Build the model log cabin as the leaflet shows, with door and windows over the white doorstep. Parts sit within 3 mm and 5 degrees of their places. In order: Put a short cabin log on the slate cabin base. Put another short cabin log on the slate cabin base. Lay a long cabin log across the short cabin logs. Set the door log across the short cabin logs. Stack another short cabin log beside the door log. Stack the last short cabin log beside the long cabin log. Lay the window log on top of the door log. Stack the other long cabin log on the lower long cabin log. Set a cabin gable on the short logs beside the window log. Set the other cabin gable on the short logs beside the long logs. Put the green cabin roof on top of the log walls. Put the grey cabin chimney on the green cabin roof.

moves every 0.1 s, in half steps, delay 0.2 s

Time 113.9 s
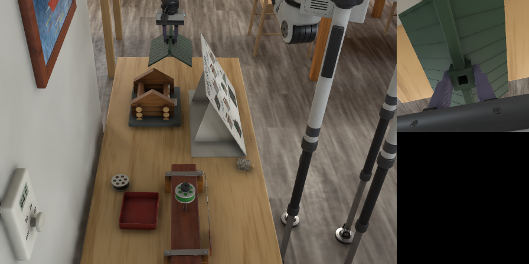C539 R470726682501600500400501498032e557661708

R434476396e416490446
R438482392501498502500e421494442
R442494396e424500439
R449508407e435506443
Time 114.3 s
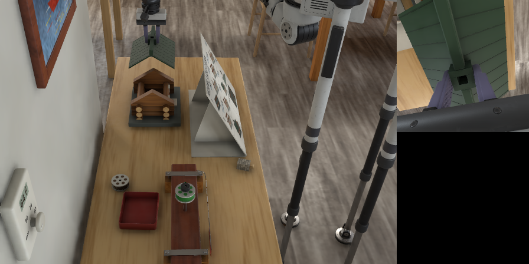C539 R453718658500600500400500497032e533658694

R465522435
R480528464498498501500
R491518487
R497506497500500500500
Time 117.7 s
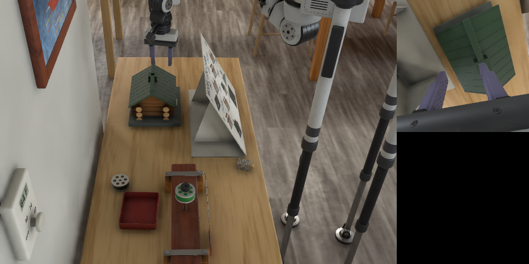C539 R472711612499600497402500520051e528650686

R587448414494546500500e482490476
R593454415496546501500e477490470
R600462419496548501500e470496462
R605478425496548501500e475484461
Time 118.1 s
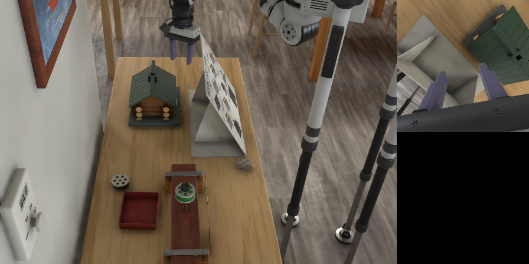C539 R489700597497600494412500548051e526649684

R610498432496548501500e469490455
R606526433495548504500e453512443
R594556432495550504500e446518425
R579578429497550503500e439522405
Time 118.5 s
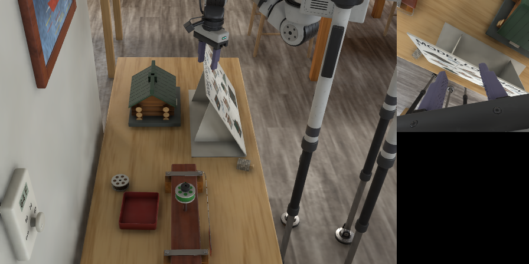C539 R514695579491599494439500579051e517647671

R568588428497548503500e446512391
R556596428495546504500e453514382
R548600430498546504500e454538370
R543602431498546504500e465546361
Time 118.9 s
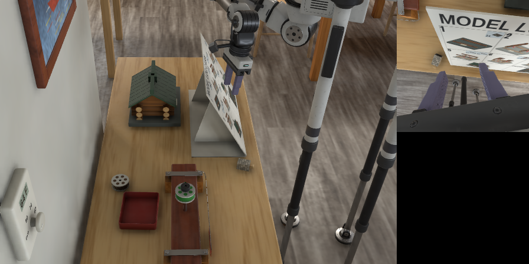C539 R529710566487599496467500594051e508649655

R541604431498546504500e479538365
R539602435498544504500
R536594440500540506500
R525576455500532503500
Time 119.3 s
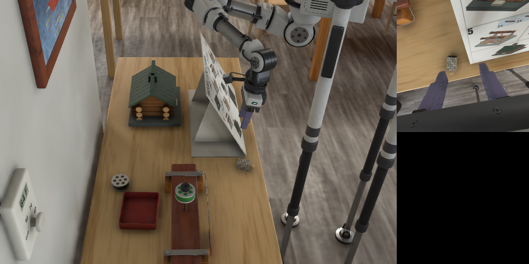C539 R541735549482598501506500600051e500659618

R515554471500522503500
R507526486498512501500
hold
R500500500
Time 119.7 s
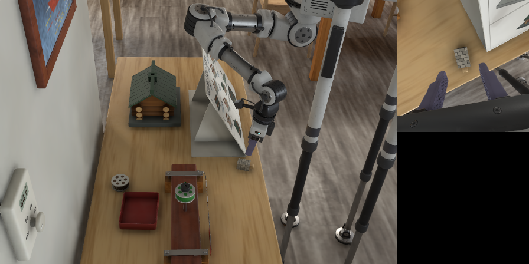C539 R545749541480598506525500597051e501667605

hold
Re503490497
Re506468495
Re512450490
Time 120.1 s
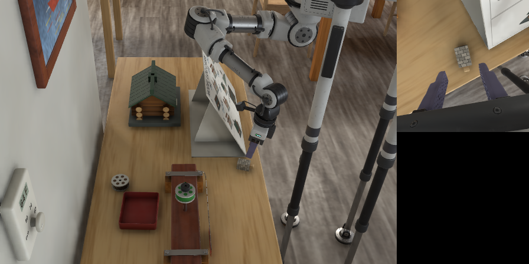C539 R546750540480598505527500596051e501667605

Re517442486
Re520442483
hold
hold
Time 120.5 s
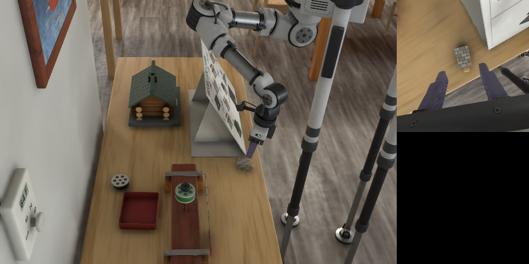C539 R546750540480598505527501596051e503658602

hold
hold
hold
R489522502500500500495e500508497
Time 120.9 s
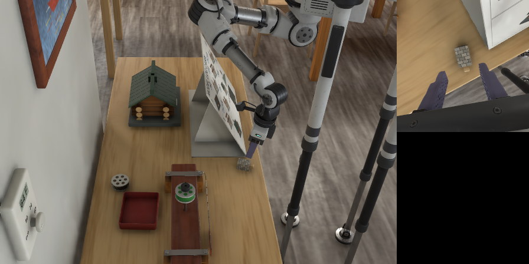C539 R546750540480598505527500596051e505654601

R478548505e496520498
R477566507500498500500
R478572505
R487562503
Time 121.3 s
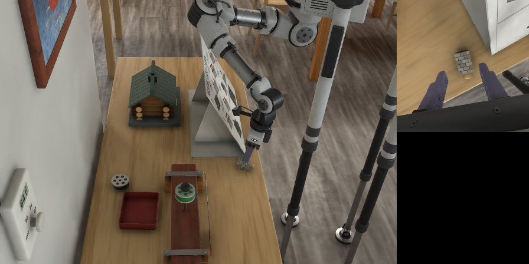C539 R542759541480598505527500596046e504658601

R494544502e498526491
R497524500e501510492
R499510498
R500504500
